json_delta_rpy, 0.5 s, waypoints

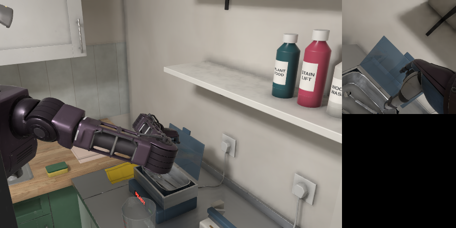R 484 -401 245, 21 -14 -97, 77 -58 25, 53, tips 13 -5 105, 12 83 105, 6 37 62, -8 34 55, -18 33 50. Camera -605 -654 839, 90 21 -37, 22 -97 0

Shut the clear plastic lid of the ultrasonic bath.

{"arm": {"position": {"x": 40.2, "y": -36.9, "z": 57.7}, "rotation": {"roll": -8.3, "pitch": -9.4, "yaw": 7.4}, "thumb": {"thumb_x": 0.0, "thumb_y": 0.1, "thumb_z": -0.1}, "index": {"index_x": 0.0, "index_y": -0.1, "index_z": 0.0}, "middle": {"middle_x": 0.0, "middle_y": 0.0, "middle_z": 0.1}, "ring": {"ring_x": 0.0, "ring_y": 0.5, "ring_z": -0.6}, "little": {"little_x": 0.8, "little_y": 0.1, "little_z": 0.7}}}
